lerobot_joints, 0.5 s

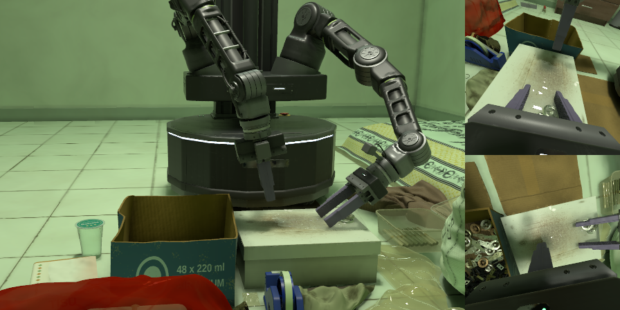R joints 2 72 9 72 -27 39 23, 591 -50 169, 0 21 -98, 1 98 21, 0. L joints 31 102 39 31 -13 65 -116, 607 86 118, -1 -79 -61, -100 1 0, 59. Torso joints 42. Camera 1707 -281 511, -97 12 -21, 12 99 1
{"right_j1.pos": 2.1, "right_j2.pos": 72.4, "right_j3.pos": 8.8, "right_j4.pos": 71.8, "right_j5.pos": -26.8, "right_j6.pos": 39.0, "right_j7.pos": 22.7, "right_grip.pos": 0, "left_j1.pos": 30.8, "left_j2.pos": 101.8, "left_j3.pos": 38.8, "left_j4.pos": 31.3, "left_j5.pos": -12.6, "left_j6.pos": 65.1, "left_j7.pos": -116.0, "left_grip.pos": 54, "t1.pos": 42.3}

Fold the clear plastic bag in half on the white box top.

{"right_j1.pos": 13.6, "right_j2.pos": 76.7, "right_j3.pos": 17.9, "right_j4.pos": 66.9, "right_j5.pos": -22.6, "right_j6.pos": 39.5, "right_j7.pos": 9.2, "right_grip.pos": 22, "left_j1.pos": 30.8, "left_j2.pos": 101.8, "left_j3.pos": 38.6, "left_j4.pos": 31.4, "left_j5.pos": -12.8, "left_j6.pos": 64.9, "left_j7.pos": -115.9, "left_grip.pos": 54, "t1.pos": 42.0}
